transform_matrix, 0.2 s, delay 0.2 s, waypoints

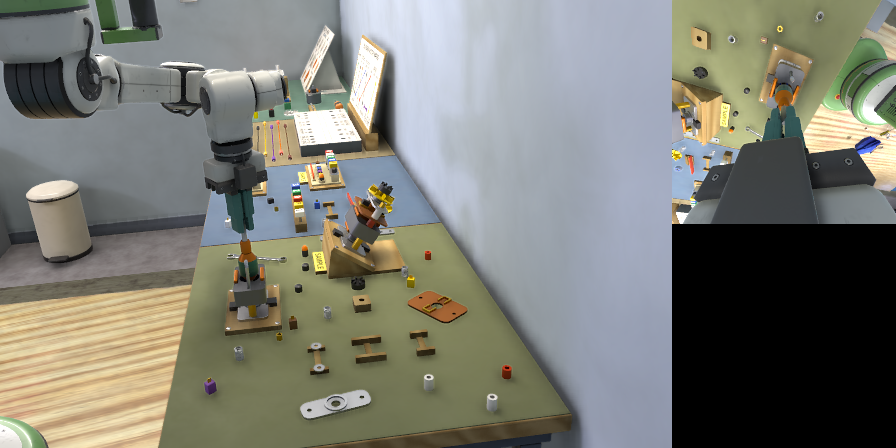R 579 26 179, 0 0 -100, -86 -50 0, 9. Base. Camera 658 -991 608, 8 91 -40, 99 -11 -6
matrix: 0.504 -0.864 0.002 0.579 -0.864 -0.504 0.000 0.026 0.001 -0.002 -1.000 0.179; gripper: 0.009
base: 0.000 0.000 0.000

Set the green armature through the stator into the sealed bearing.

matrix: 0.491 -0.871 0.007 0.579 -0.871 -0.491 0.001 0.026 0.003 -0.006 -1.000 0.159; gripper: 0.000
base: 0.001 0.000 0.000
